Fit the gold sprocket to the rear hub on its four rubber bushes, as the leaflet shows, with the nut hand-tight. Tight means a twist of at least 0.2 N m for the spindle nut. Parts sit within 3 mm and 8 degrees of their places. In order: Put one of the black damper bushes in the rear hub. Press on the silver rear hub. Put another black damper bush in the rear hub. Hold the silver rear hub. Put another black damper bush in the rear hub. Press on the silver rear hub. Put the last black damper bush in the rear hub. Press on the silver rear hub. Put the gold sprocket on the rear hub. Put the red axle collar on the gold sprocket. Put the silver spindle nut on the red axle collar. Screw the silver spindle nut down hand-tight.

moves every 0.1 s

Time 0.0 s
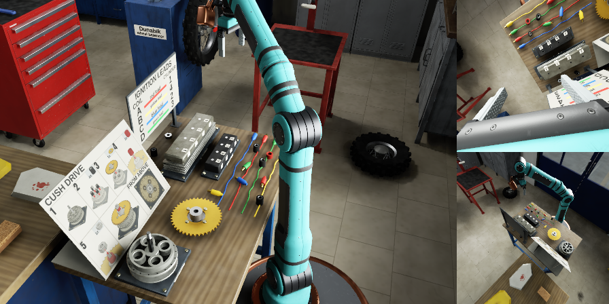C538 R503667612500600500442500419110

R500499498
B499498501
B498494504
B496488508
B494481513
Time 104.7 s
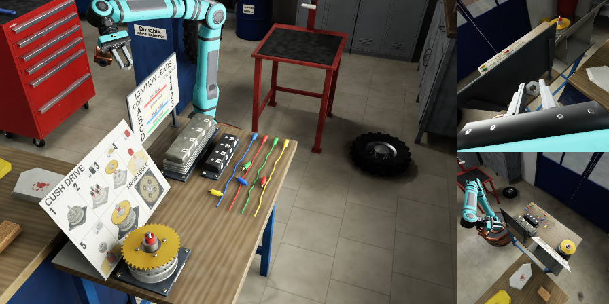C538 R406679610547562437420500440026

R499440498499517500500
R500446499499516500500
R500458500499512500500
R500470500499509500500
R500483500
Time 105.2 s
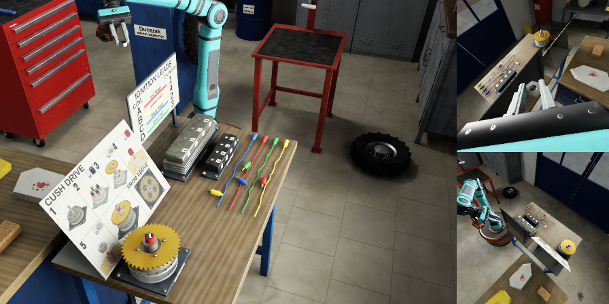C538 R405659609533562429409500458026

hold
hold
hold
hold
B499502499
B498507498
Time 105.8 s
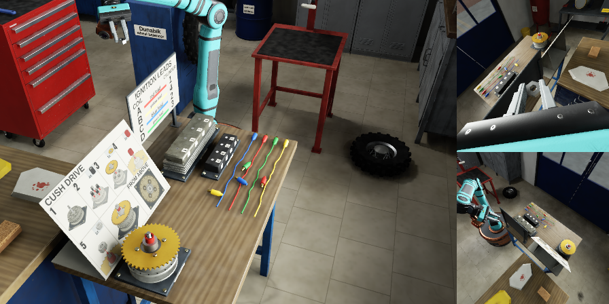C538 R405656609531561427408500461026

B496513496
B494519494
B493524492
B491529491
B490533489
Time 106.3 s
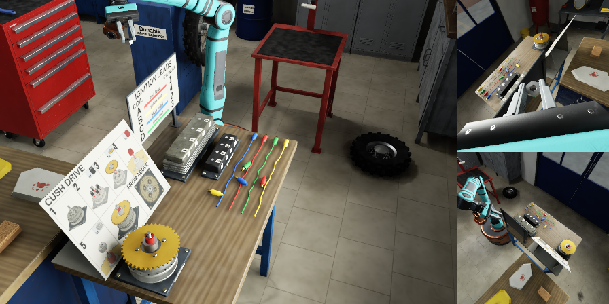C538 R413656608529561427407500463026

R502499501 B488538487
B487543486
B485548485
B484552483
B484556482
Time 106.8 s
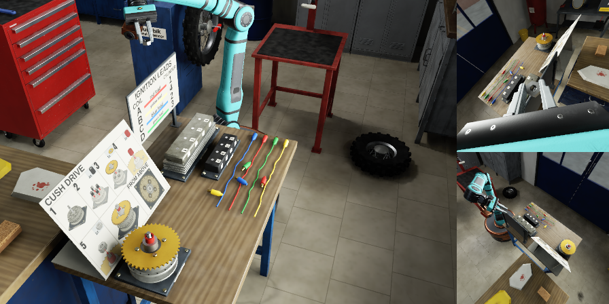C538 R429656606526561425405500468026

B483560481
B481563480
B480566478
B480568478
B480571477
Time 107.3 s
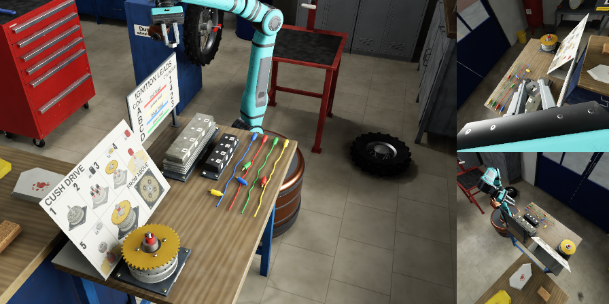C538 R453656602520561424403500475026

B479573477
B478574476
B478575476
B478575475
B478576475
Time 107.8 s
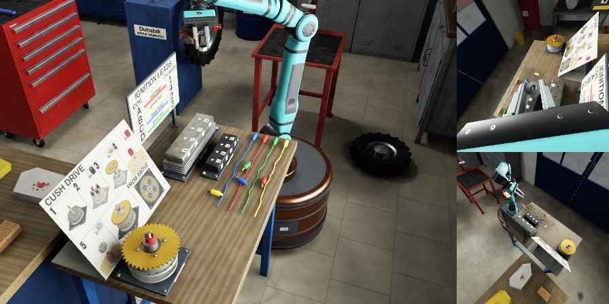C538 R480656594513561422401500483026

B478576476
B478575476
B478574476
B479573476
B479571477
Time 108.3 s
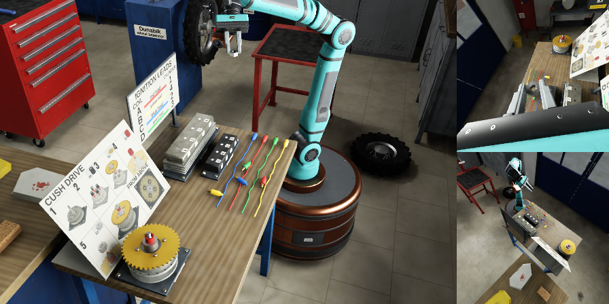C538 R507656584506561421400500492026

B480568478
B480566479
B481563480
B482560480
B483557481
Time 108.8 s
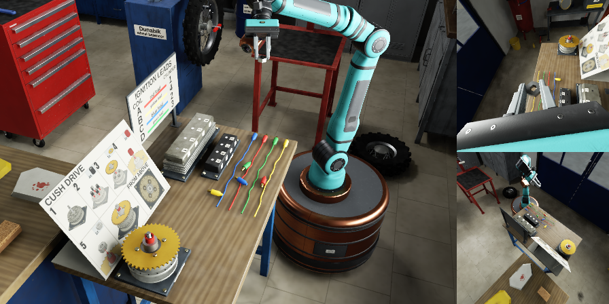C538 R530656574500561421400500499026

B484553483
B486548485
B487544486
B488540487
B489535489
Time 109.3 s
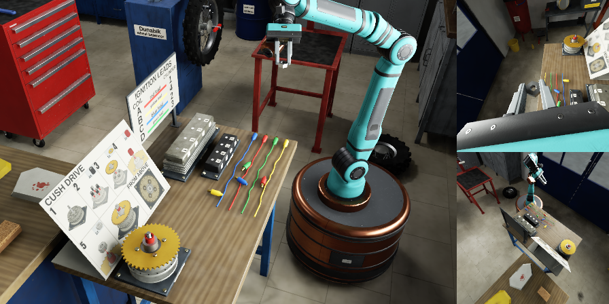C538 R545656565496561421400500505026

B491529490
B493524492
B495519494
B496514496
B497508497
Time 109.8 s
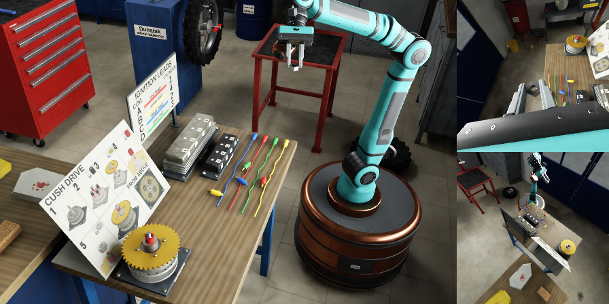C538 R553656560494561421400500507026

B499504498
B505505497
B512512495
B520521491
B527528487
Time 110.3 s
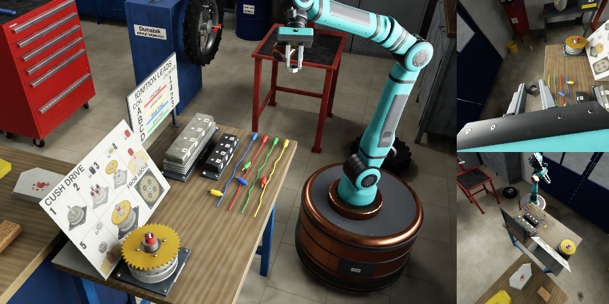C538 R551656557493561421400500509026

B534534484
B539540481
B543545479
B547548477
B550550476
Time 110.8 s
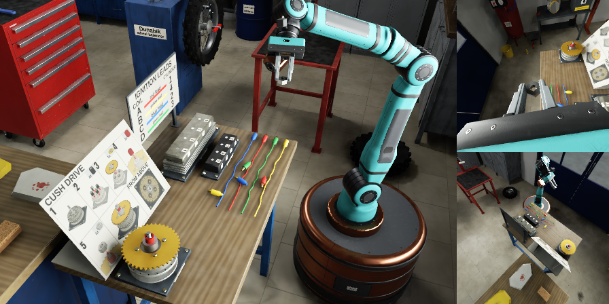C538 R540656536487561422401500516026

B550551476
B549551477
B547549477
B545546478
B540541481
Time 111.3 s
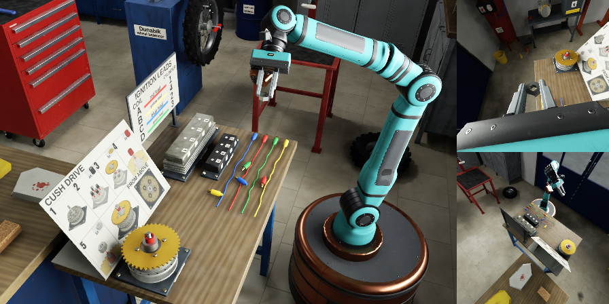C538 R524656512481561423403500524026

B535535484
B528529486
B521522489
B513514493
B506506498
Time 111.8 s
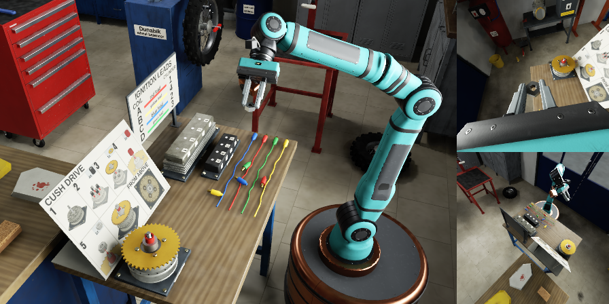C538 R515656499478562424404500528026

hold
hold
hold
hold
hold
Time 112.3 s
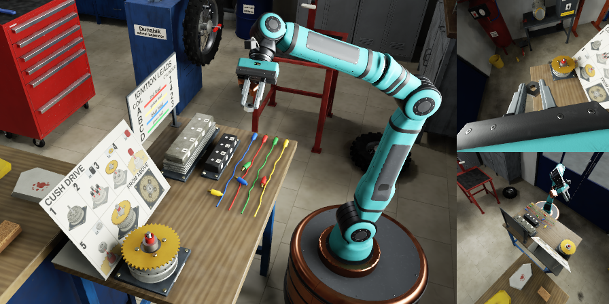C538 R515656499478561424404500528026

hold
R494503495
R485508488
R472515479
R463520472
R457525468
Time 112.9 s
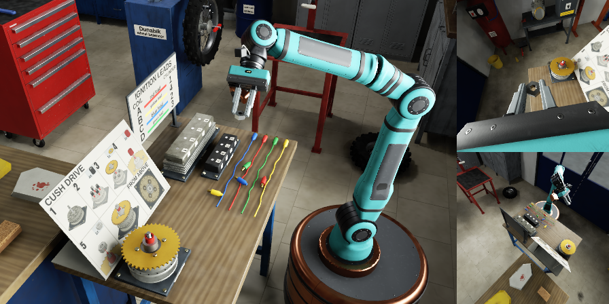C538 R506661493478562424404500528026

R455527465
R453528464
R453529464
R453530465
R454531465
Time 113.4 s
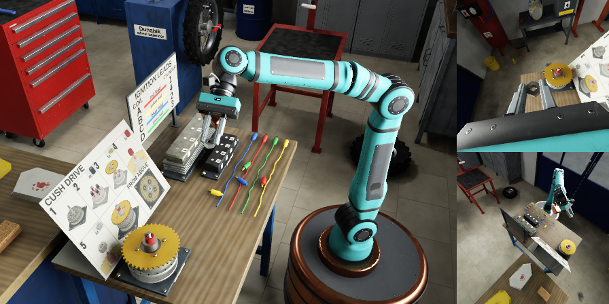C538 R486674478478562424404500528026

R454532466
R454534465
R455536466
R456537467
R458539468
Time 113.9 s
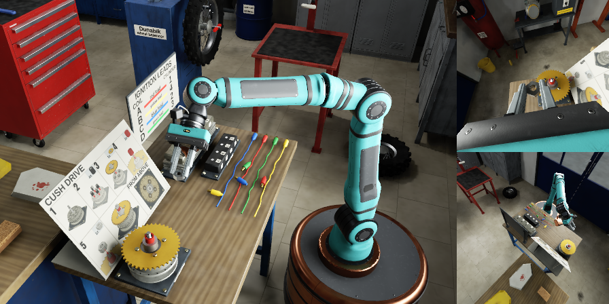C538 R466690462478562424404500528026

R459541470
R462545471
R465548474
R472550479
R480547484
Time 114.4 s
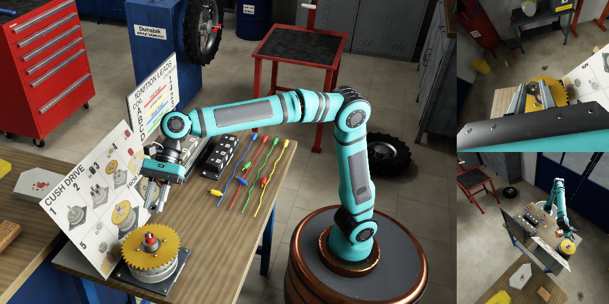C538 R449710450478562424404500528026

R489538491
R495527496
R499514499
R501505500
R501501500
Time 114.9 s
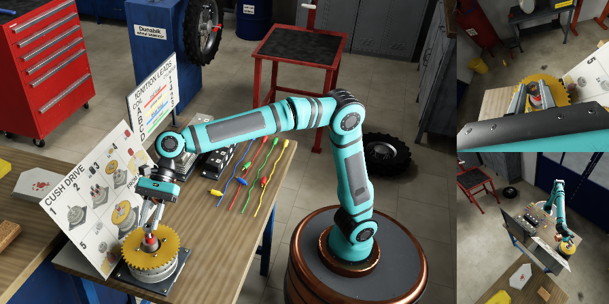C538 R446722447478561424404500528026

hold
hold
hold
R501501502
R500505502
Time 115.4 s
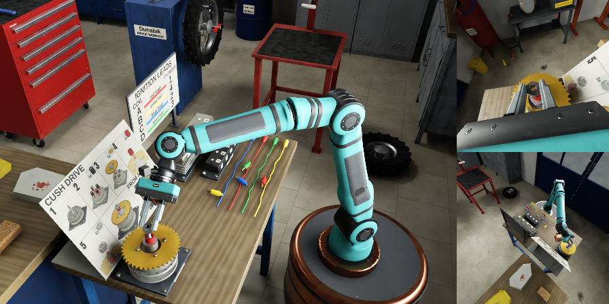C538 R446723447478561424404500528026

R500509502
R500511501
R501511501
R501509501
R502506501
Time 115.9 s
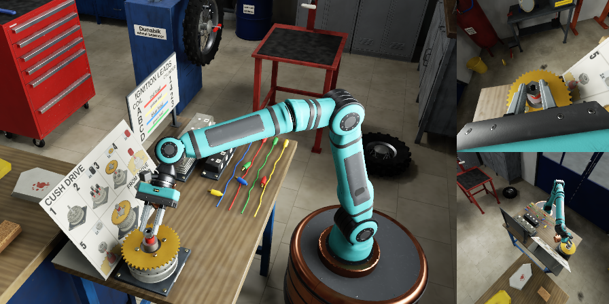C538 R445727447477561424404500528026

R502502501
hold
hold
R502502501501500499516
hold
hold
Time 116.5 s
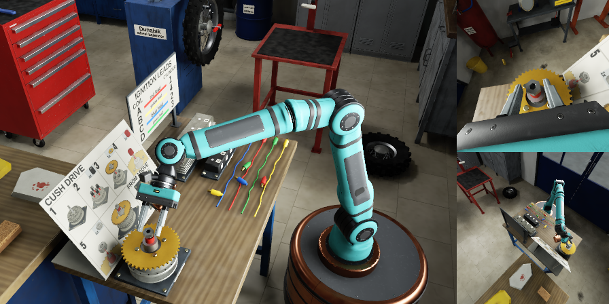C538 R445728448478562424404500529042

hold
R501497500503499499500
R501496499509499498500
R500496499515500496500
R500497499519500494500
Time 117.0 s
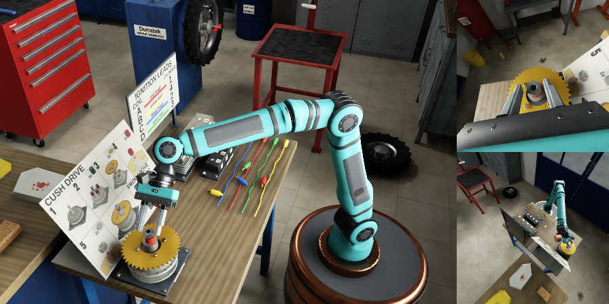C538 R445727447480570432404500528042

R500499500521500494500
R501500500522500493500
R501500501522500494500
R502500501522500493500
R501500502522500493500
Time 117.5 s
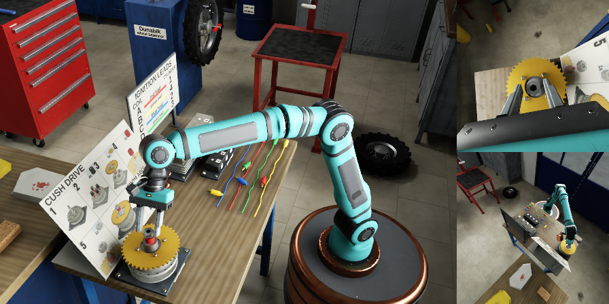C538 R445728447487589456404500528042

R501501502523500493500
R501502502523500493500
R502502502522500493500
R502502503521500494500
R502502503518500494500
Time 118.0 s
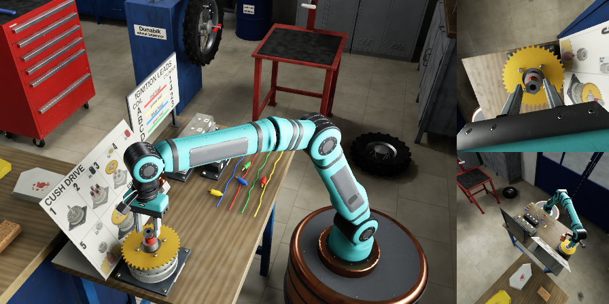C538 R445729449497599490404500529042

R502502502514488496500
R502501501508466498500
R501500501504446500500
R502498501501436500500
R501499501500434500500
